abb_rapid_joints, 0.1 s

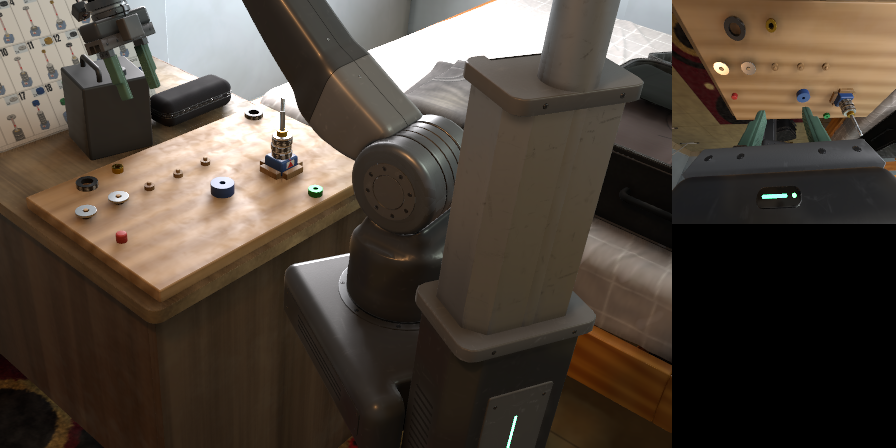R joints -30 59 48 -1 98 -1, 594 235 205, -36 -23 -90, 53 -85 0, 52. Torso joints 453. Base. Camera -689 451 797, 75 -35 -55, -38 -92 6
MoveAbsJ [-30.5,59.4,47.8,-0.9,98.1,-1.4], vmax, fine, tool0;
g_MoveTo 51.7;
Set_torso [453.3];
Set_base [0.0,0.0,0.0];

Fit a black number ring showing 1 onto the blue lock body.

MoveAbsJ [-35.5,63.3,41.0,-3.6,100.6,-8.9], vmax, fine, tool0;
Set_base [0.1,-0.1,0.0];
